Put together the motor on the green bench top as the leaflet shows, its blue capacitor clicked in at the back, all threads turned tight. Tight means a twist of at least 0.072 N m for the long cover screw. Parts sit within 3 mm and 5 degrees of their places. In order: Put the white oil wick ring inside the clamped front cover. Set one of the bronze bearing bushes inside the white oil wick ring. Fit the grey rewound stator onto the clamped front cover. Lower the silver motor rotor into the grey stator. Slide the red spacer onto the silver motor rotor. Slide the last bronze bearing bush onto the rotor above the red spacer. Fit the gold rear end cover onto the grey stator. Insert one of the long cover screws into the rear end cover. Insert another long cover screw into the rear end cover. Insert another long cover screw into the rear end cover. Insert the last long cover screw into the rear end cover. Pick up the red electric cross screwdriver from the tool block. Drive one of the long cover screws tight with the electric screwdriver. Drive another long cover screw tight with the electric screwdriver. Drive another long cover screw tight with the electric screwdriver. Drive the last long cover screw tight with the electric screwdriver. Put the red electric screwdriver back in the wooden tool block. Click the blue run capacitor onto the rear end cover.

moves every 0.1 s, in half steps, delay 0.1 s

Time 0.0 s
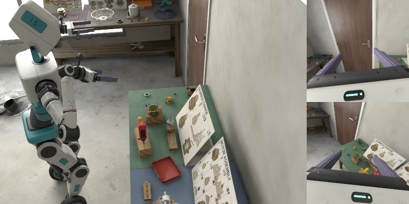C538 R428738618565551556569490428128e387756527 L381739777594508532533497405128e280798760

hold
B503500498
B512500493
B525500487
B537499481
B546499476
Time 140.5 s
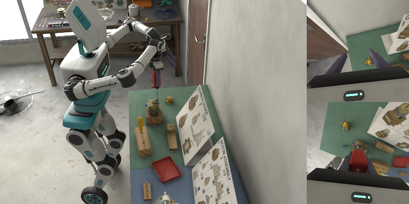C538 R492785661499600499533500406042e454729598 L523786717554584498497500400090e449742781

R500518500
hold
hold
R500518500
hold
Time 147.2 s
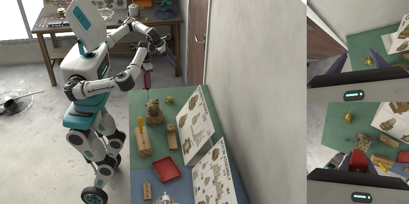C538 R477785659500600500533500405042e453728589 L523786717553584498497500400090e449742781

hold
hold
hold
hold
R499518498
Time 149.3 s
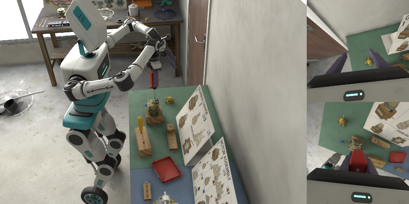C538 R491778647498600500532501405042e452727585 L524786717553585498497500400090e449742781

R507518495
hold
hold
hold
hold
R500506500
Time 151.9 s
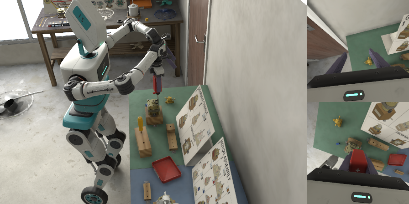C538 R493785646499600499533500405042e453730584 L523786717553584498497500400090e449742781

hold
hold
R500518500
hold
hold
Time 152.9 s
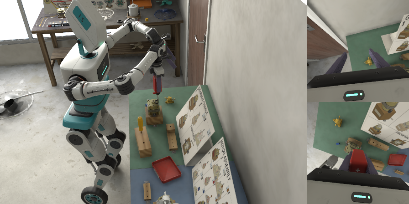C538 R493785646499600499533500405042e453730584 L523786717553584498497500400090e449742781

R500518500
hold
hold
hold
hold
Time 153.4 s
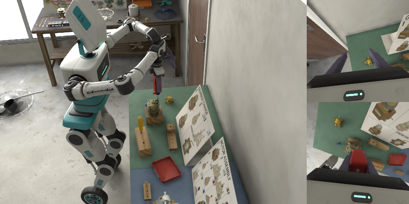C538 R493786646499600499533500406042e453730584 L523786717553584498497500400090e449742781

hold
hold
hold
hold
hold
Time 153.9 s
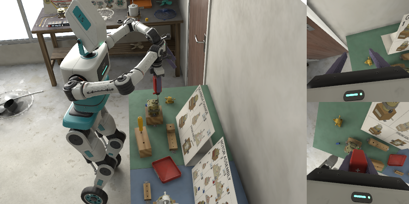C538 R493786646499600499534500406042e453730584 L523786717553584498497500400090e449742781

hold
hold
hold
hold
hold
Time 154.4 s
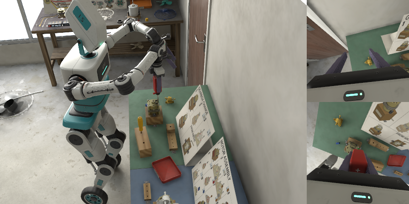C538 R493786646499600499535500406042e453730584 L523786717553584498497500400090e449742781

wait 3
R500510500
R500502500
R500496500501500502500
R500490500501496502500
R498472501500498500500
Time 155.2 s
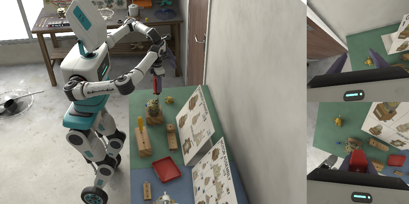C538 R493785646499600499536500407042e453730584 L524786717553585498497500400090e449742781

R497450499500504500500
R499432492500508500500e490462508
R501430480500508500500e480446499
R502462448500506500500e477464468
R505502415500506500500e478496436
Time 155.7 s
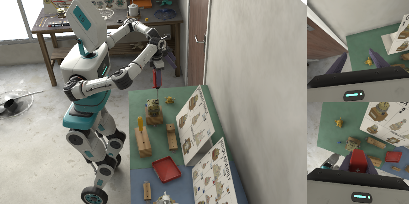C538 R493772638499600500530500405042e449721582 L523786717553585498497500400090e449742781

R505522400500506500500
R503524401
R494524404498504501500
R484524406498506501500
R470524409500506500500
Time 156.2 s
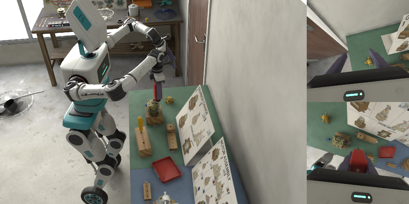C538 R492778613499600499526500403042e441726561 L524786717553585498497500400090e449742781

R457526414
R443524421499504503500
R435524428499506503500
R428524433
R426524438501504502500
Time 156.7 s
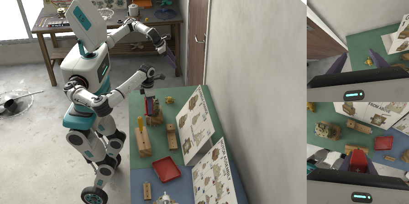C538 R475786589500600500521500402042e424732540 L524786717553585498497500400090e449742781

R436532447501506502500
R450542459
R472542476498504501500
R491532493e486504492
R500516500e497498499
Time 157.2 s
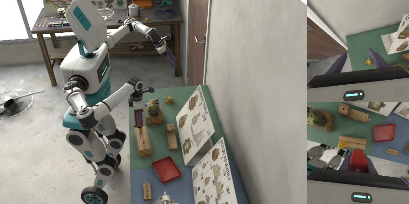C538 R466796582499600499518500402042e411738532 L523786717553585498497500400090e449742781

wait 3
R500498500
hold
hold
R511506502
R523516504
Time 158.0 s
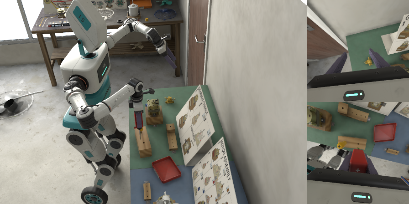C538 R467798582499600499518500402042e412738532 L523786717553585498497500400090e449742781

R521526505
R511530502
R504524500
R502518499
R500516500
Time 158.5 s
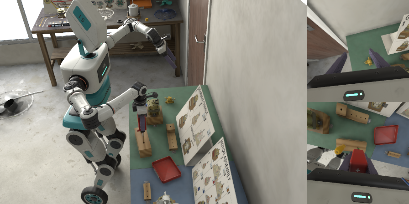C538 R470804582499600499518499402042e415740533 L523786717553585498497500400090e449742781

R500514500
hold
R498500501
hold
hold
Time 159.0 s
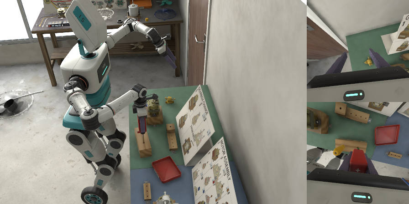C538 R470807582499600499518499402042e414741533 L523786717553585498497500400090e449742781

R500512500
R500526500
R500536500
R500538500
R500536500
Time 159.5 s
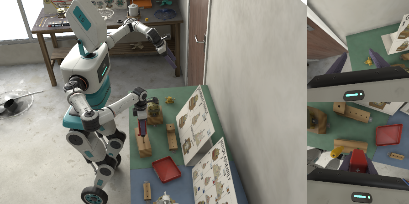C538 R470814582499600499518499402042e415744533 L523786717553585498497500400090e449742781

R500530500
R500522500
R501514502
hold
R500500500
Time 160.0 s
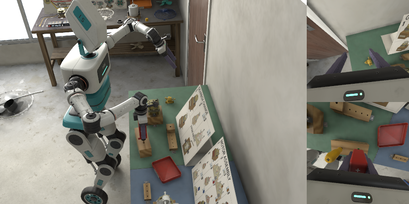C538 R470820583499600499518499402042e415747533 L523786717553585498497500400090e449742781

hold
hold
R498498501500500500520
hold
R500498500
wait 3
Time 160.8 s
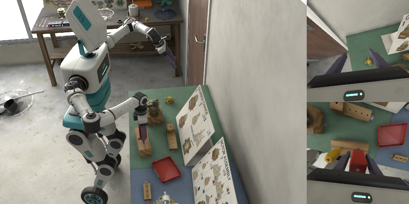C538 R470820583499600499518499402062e415747533 L523786717553585498497500400090e449742781

hold
hold
R500482500
R500462500
R498442501e496472500
R500430500
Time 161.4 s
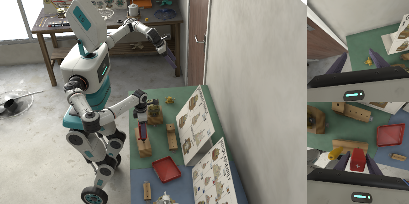C538 R470812583499600499518499402062e415743533 L523786717553585498497500400090e449742781

R500426500
R500426500
R500422500500498500500
R500426506501498497486
R501446536502494493500
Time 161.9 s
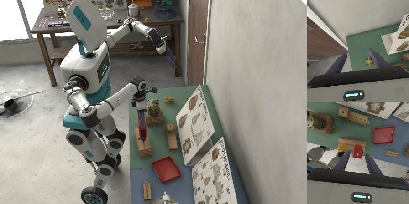C538 R470791583501600500519500402062e414736534 L523786717553585498497500400090e449742781

R501470570503492490500
R501494596502490489500e538480527
R501510606504490488500e544482533
R498516610505492490500
R498518610505492490500
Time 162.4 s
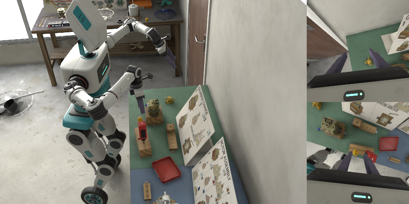C538 R470789608511599502527499404048e426731542 L523786717553585498497500400090e449742781

R500518609504490488500
R500518609506490487500
R498518610507490489500
R498516610507490489500e552490570
R500516609507492489500e548490576
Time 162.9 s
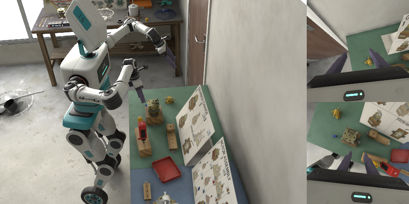C538 R469795642522597508536500407048e441729560 L524786717553585499497500400090e449742781

R500516609507492489500e545496581
R500518609507490489500e540500585
R500518609507490489500
R499522607506490487500
R499532601506490487500
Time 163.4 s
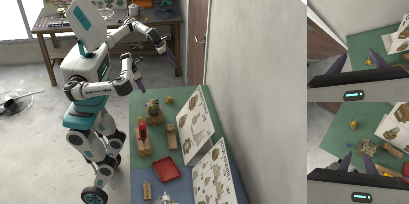C538 R469799669530594514544500410048e452729585 L523786717553585499497500400090e449742781

R501558578508490486500
R504584550508490486500
R502600523508490488500
R503604507508490488500
R504600500507492491500
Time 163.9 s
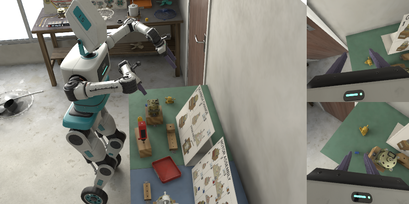C538 R469825682539589524553500415048e456742595 L523786717553585498497500400090e449742781

R502590499505492492500e504554499
R502566499504494492500e503536501
R500540500
R501518497502498499500
hold
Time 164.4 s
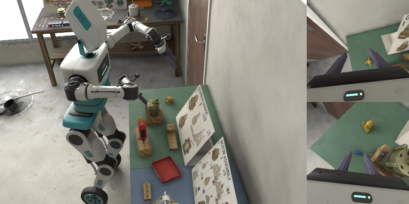C538 R469838682541587528556500417048e457751595 L523786717553585498497500400090e449742781

R499500498500500500500
hold
hold
hold
R508514505
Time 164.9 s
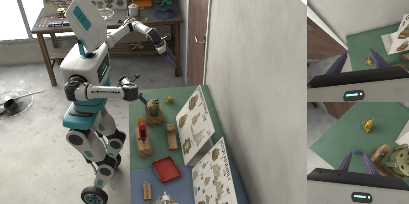C538 R469838682541587528556500417048e457751595 L523786717553585498497500400090e449742781

R515530512
R519540512
R519542512
R517536511
R514526508
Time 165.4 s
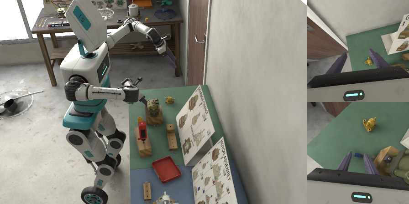C538 R474847685541587528556500417048e457758598 L523786717553585498497500400090e449742781

R508512505
R501504502
hold
hold
R500500500500502500460
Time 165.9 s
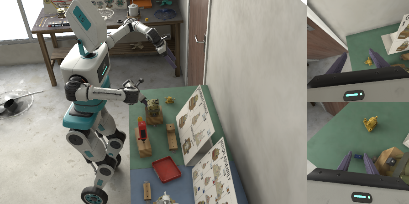C538 R474849686541587528556500417048e456760599 L523786717553585498497500400090e449742781

R500500500500502500460
R500498500499500498460
hold
hold
R500500500500500500472
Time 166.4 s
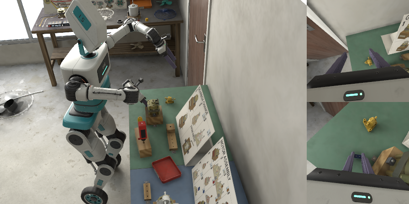C538 R474849686542586528555500417027e456760599 L523786717553585498497500400090e449742781

hold
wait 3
R500482500e503480501
R500458500
R500432500501506502500
R502412499499514503500
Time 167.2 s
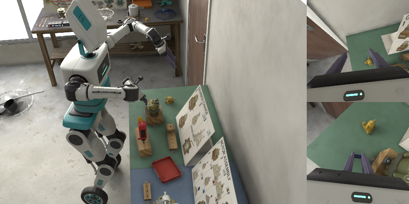C538 R474838686543586527553500415027e457754598 L523786717553585498497500400090e449742781

R501400497498518501500e500440506
R501394497500520500500e498438505
R502392495500522500500e495438504
R506396487500522500500
R516414458500522500500
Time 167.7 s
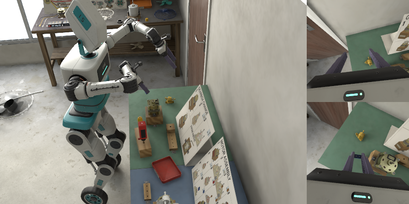C538 R475811684547586519537500407027e456737599 L523786717553585498497500400090e449742781

R528436427498524501500
R536456408498524501500
R538472401500522500500
R537488405500522500500
R533502417497522499500
